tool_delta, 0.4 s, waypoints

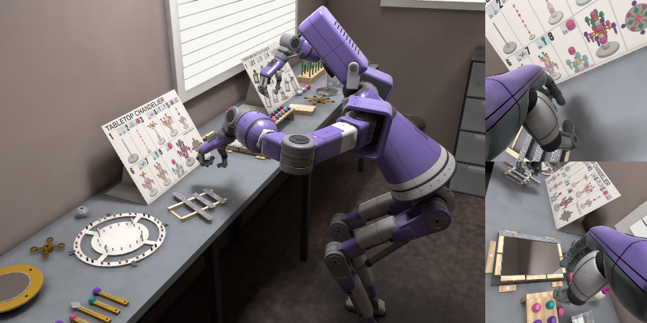R 102 624 1899, 0 100 0, -87 0 -49, 35, tips 15 22 125, 23 71 125, 6 72 126, -10 40 66. L -124 744 1446, 1 100 1, 98 -1 -20, 16, tips 17 -25 107, 17 -68 108, 7 -44 74, -10 -40 66. Base. Camera 827, -1 45 89, 100 3 0

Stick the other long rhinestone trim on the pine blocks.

R500500500500500500501t500499500i500499500r500500500 L416488501499500441501t500500500i500500500m500500500r500500500 B500500500
